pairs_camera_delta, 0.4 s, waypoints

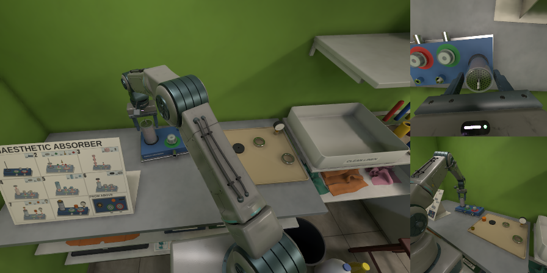R -256 -46 840, -1 69 72, -97 16 -17, 69. Base. Camera 723, 0 -68 -73

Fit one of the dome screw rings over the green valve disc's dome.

position x=+27 y=-42 z=-45 rotation rx=+0.0 ry=-2.5 rz=-2.8 | base forward=+0 left=+0 turn_left=+0.0
